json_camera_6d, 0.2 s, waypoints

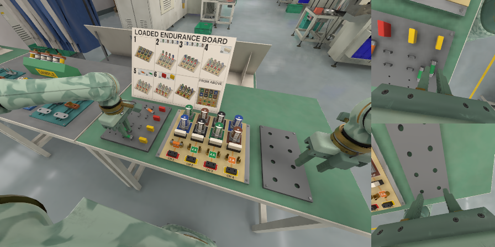R 374 124 409, 0 65 76, 95 23 -20, 49. L -239 29 550, 0 65 76, -30 73 -62, 18. Base. Head 17 50. Camera 495, 0 -65 -76
{"right": {"position": [0.374, 0.124, 0.409], "rotation": [0.299, -0.729, 0.616, 0.954, 0.226, -0.195], "gripper": 0.049}, "left": {"position": [-0.239, 0.029, 0.550], "rotation": [0.955, 0.223, -0.196, -0.297, 0.727, -0.620], "gripper": 0.018}, "base": [0.000, 0.000, 0.000], "head": [0.299, 0.867]}

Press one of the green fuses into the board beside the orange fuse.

{"right": {"position": [0.374, 0.124, 0.410], "rotation": [0.299, -0.729, 0.616, 0.954, 0.226, -0.196], "gripper": 0.049}, "left": {"position": [-0.246, 0.034, 0.558], "rotation": [0.955, 0.227, -0.192, -0.297, 0.726, -0.620], "gripper": 0.018}, "base": [0.000, 0.000, 0.000], "head": [0.298, 0.867]}
